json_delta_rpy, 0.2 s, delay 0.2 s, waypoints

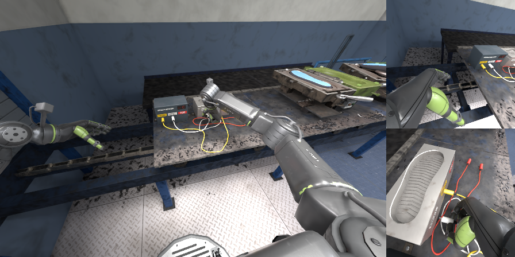R 644 -254 32, 46 32 -83, -11 -91 -41, 2, tips 17 34 106, 18 57 108, 6 45 63, -10 43 56, -22 42 51. L 546 226 102, -5 -67 -74, -100 -3 9, 96, tips 15 12 123, 21 -106 124, 4 -106 125, -13 -107 122, -28 -104 102. Base. Camera 101 -20 473, 72 -20 -67, -27 -96 0

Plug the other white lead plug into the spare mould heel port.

{"right": {"position": {"x": 11.6, "y": 0.7, "z": 0.5}, "rotation": {"roll": 0.3, "pitch": -0.6, "yaw": -0.4}, "grip": 0.00, "thumb": {"thumb_x": -0.2, "thumb_y": 3.9, "thumb_z": -1.9}, "index": {"index_x": 0.7, "index_y": -5.9, "index_z": -2.5}, "middle": {"middle_x": 0.0, "middle_y": -0.2, "middle_z": 0.1}, "ring": {"ring_x": -0.2, "ring_y": -0.3, "ring_z": -0.1}, "little": {"little_x": 0.8, "little_y": -0.9, "little_z": 0.9}}, "left": {"position": {"x": -0.6, "y": 0.1, "z": 0.3}, "rotation": {"roll": 0.1, "pitch": 0.1, "yaw": -0.5}}, "base": {"forward": -0.2, "left": 0.0, "turn_left": 0.0}}
